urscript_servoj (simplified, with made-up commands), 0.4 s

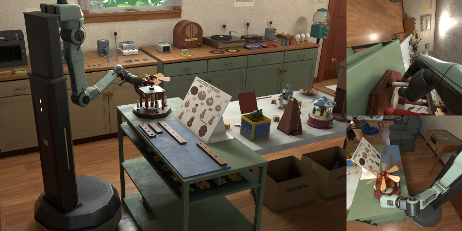R joints -2 -3 118 -50 -80 -1, 512 -171 882, -14 -69 -71, 95 -30 11, 8, tips 18 37 148, 22 75 150, 8 54 78, -13 51 69. Torso joints 626. Base. Camera -1239 -1982 1772, 69 62 -38, 67 -74 1
servoj([-0.0385, -0.0499, 2.0648, -0.8715, -1.3960, -0.0150])
rq_move(237)
set_thumb([0.018, 0.037, 0.148])
set_index([0.022, 0.075, 0.150])
set_middle([0.008, 0.054, 0.078])
set_ring([-0.013, 0.051, 0.069])
set_torso([0.626])
set_base([0.000, 0.000, 0.0000])

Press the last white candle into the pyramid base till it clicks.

servoj([-0.0694, -0.0417, 2.0645, -0.8869, -1.4221, -0.0033])
rq_move(227)
set_thumb([0.019, 0.033, 0.149])
set_index([0.020, 0.079, 0.150])
set_middle([0.008, 0.054, 0.085])
set_ring([-0.013, 0.049, 0.078])
set_base([0.000, 0.000, -0.0004])
